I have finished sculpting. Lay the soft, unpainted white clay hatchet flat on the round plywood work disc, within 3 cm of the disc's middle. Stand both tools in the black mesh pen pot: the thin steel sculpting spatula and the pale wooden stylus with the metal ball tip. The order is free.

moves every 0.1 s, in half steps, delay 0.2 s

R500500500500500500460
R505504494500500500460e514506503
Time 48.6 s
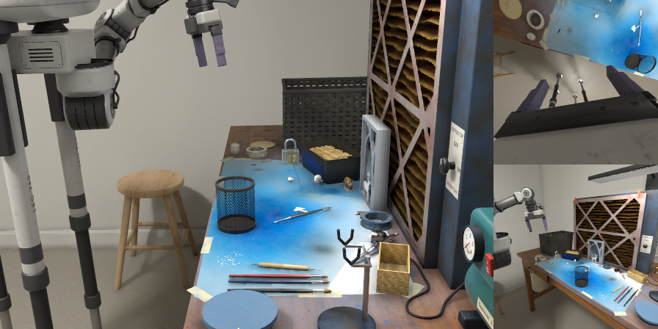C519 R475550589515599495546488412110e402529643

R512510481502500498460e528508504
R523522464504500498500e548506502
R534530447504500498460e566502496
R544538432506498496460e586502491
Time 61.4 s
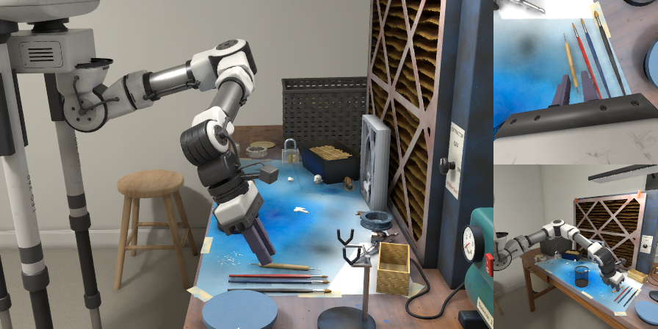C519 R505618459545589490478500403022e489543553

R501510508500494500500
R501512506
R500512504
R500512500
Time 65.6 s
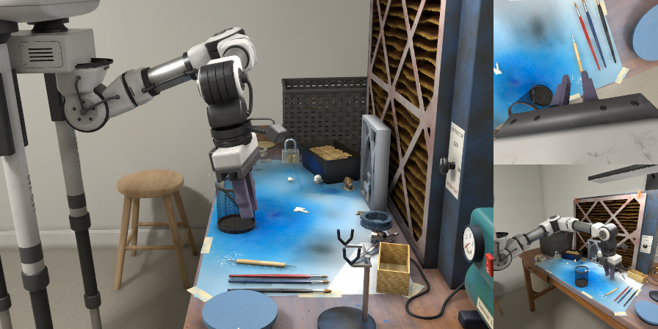C519 R496601466523597496473502404022e489540558

R490564499492498477500
R496552498495498484500
R500534498497498490500
R500516500
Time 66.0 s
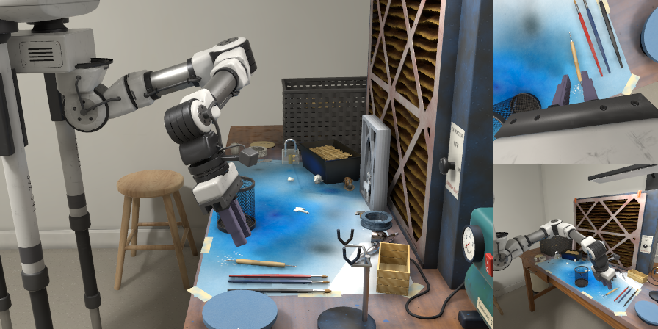C519 R494613465540591491476501403022e490543558

hold
hold
R500500500
hold
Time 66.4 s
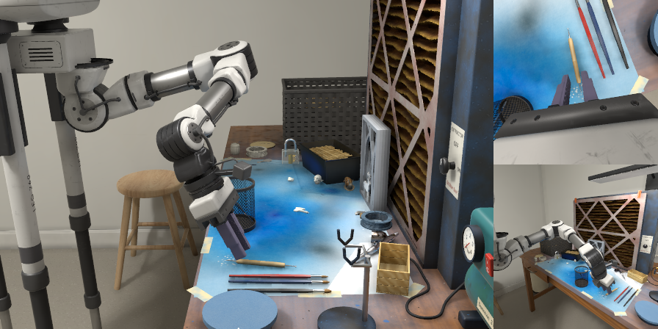C519 R494618465544589490477500403022e490544556

R504504498
R506508496
R508510495498498500500
R506508497
R504510500
R500512498
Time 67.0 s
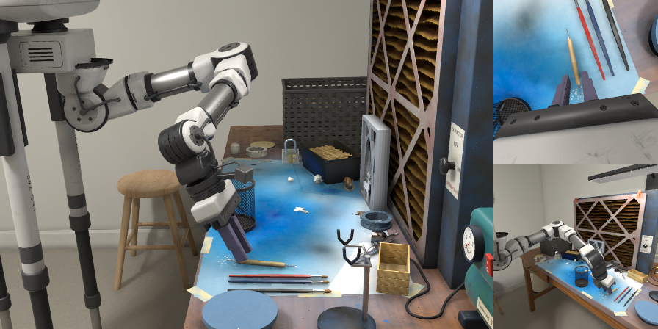C519 R494619465544589490478500403022e490545556

R500512498
R500512500
R500512502
R500500500
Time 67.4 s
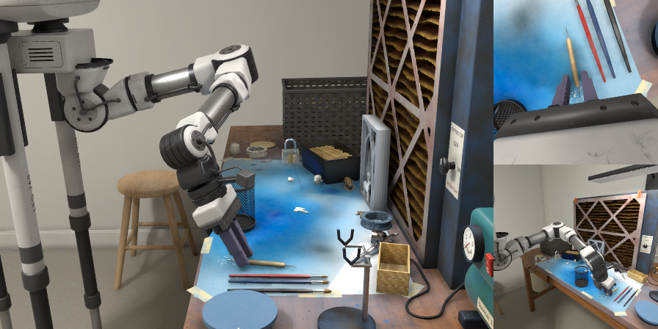C519 R495621464544589490478500402022e490547555

hold
R500500500
hold
hold
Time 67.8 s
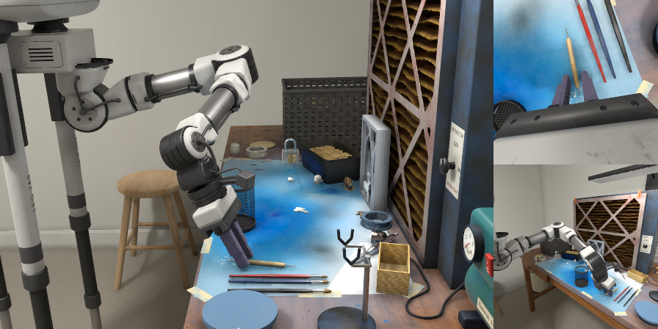C519 R495621464544589490478500402022e490547555

hold
R500500500500500500478
hold
hold
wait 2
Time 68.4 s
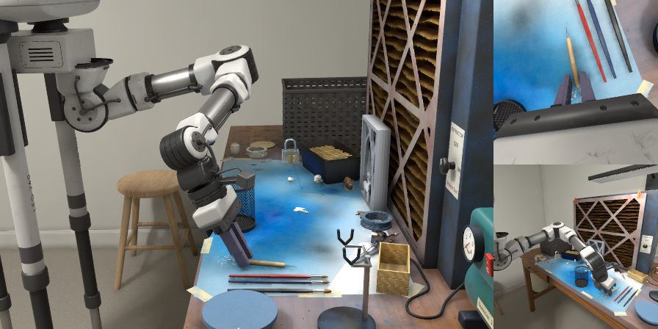C519 R495621464544589490478500402008e490547555

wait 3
R498484500503500506500
R496466500503500514500
R494440503506500524500
R494422503507500530500
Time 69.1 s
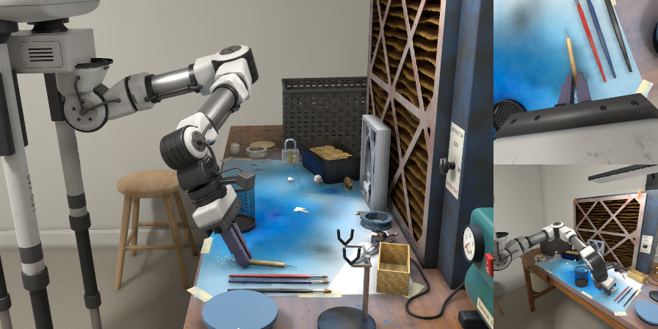C519 R495620464543590490478500402008e490547555

R492408503509500535500
R490406505509500537500
R489410511509500539500
R488416519507500540500
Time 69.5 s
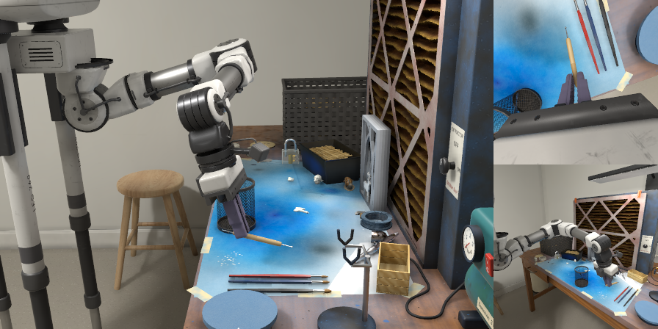C519 R493606465524597495478500402008e489543557

R488424527509500539500
R487432535509500537500
R486442545509500537500
R485448554509500539500
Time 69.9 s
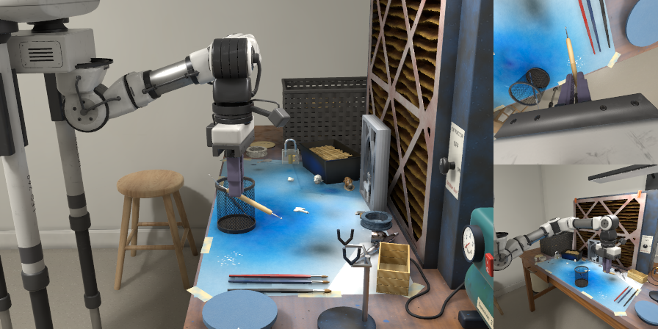C519 R491588468496600501478500402008e489540558

R483458564509500539500
R484466572509500539500e497496540
R483474584509500539500e496496552
R482480590509500539500e497506558
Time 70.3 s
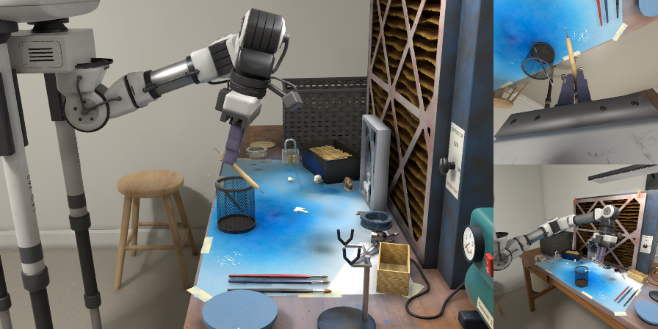C519 R488577479470595507478500402008e489541562

R482488592509500537500e494502565
R483494588509500533500e489498563
R486496569506500526500
R492500547506500518500
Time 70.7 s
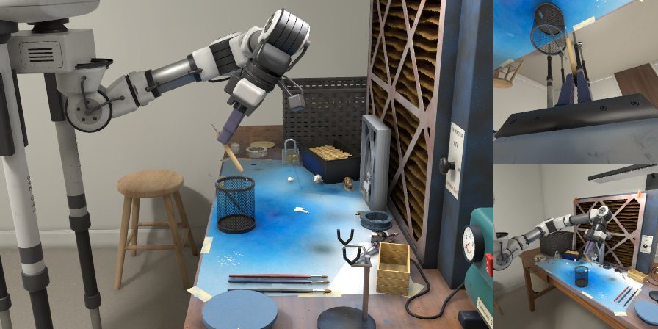C519 R484572497445583512478499402008e488541574

R496500524
hold
hold
hold
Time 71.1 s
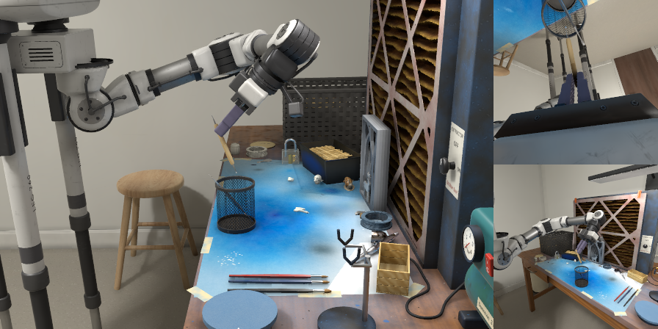C519 R482572507434574515478500402008e487542582

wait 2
R504516500
R508534497e500500500
R514556497e500498498
R518570496e504512498
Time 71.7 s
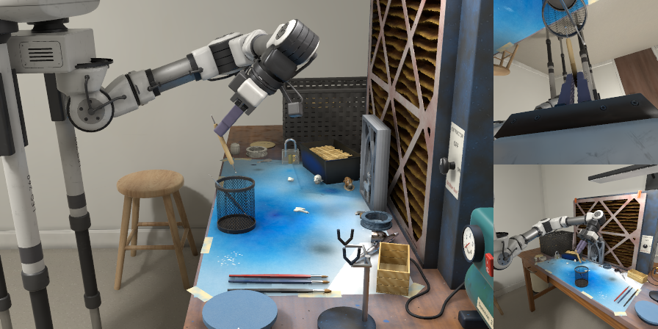C519 R482573507435574515478500402008e487542582

R520582496e508524495
R520582496e505514494
R516568497e503508494
R512550499e505512494
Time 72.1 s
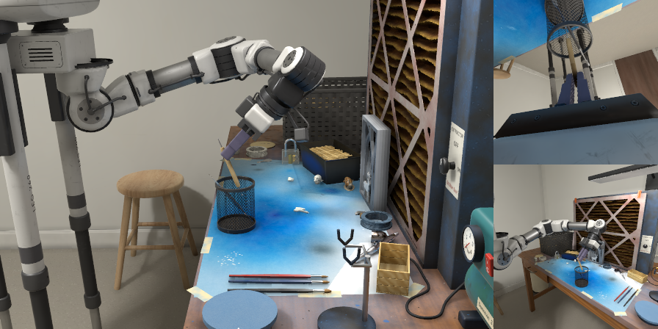C519 R486586507434574515478500402008e488544581

R510538499e506518496
R506528499498500500510e504514498
R502516500500500500508
R502504500500500500500
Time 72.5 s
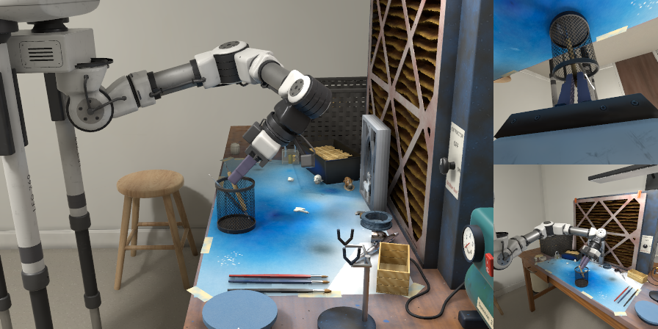C519 R488598506435574515478500402008e489547579

hold
hold
hold
hold
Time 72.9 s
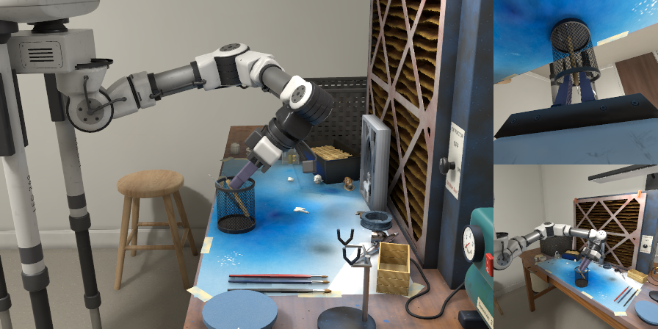C519 R489600506435574515478500402016e489548579

hold
R506486499500502498500
R516470497498502496500
R532454497495506490500
R544452502493510485521
R551476514490514479500
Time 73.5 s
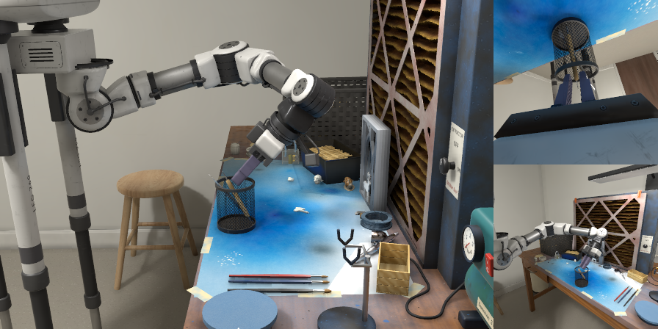C519 R491596506436576515477500403016e489546579

R550508524486516473500
R551532530485520469500
R549536530485520467500
R549538530485520467500
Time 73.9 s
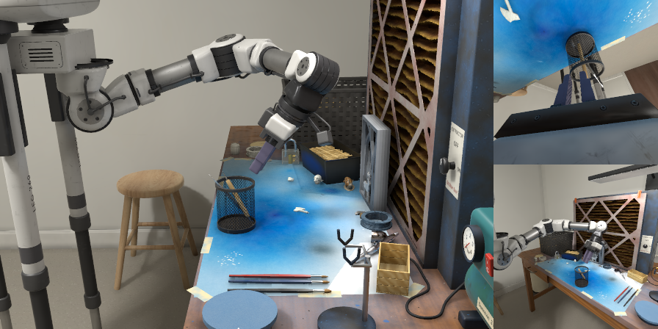C519 R501593509451586514467496406024e488542580

R549538532483520469500
R549538530483520469500
R549536528483518469500
R549536528485518469500
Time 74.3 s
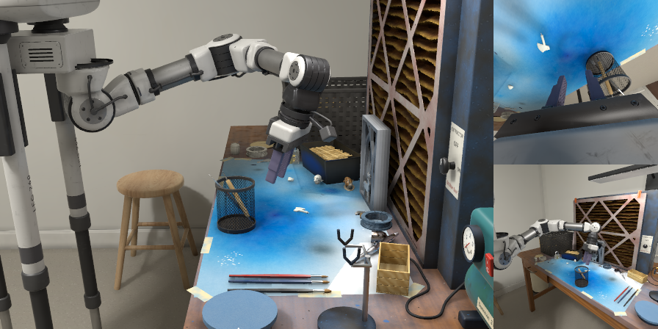C519 R511601515473596509453495412037e485543589

R547538530485518469500
R542546524485518469500
R536552519485518471500
R523550510490514479500
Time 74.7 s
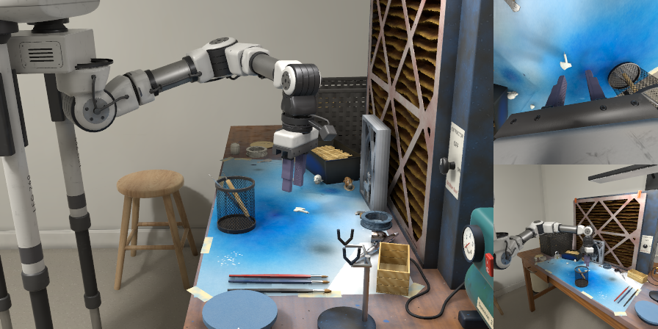C519 R522610522497600499439498421037e481547602

R510540505493508487500
R502522500
hold
hold
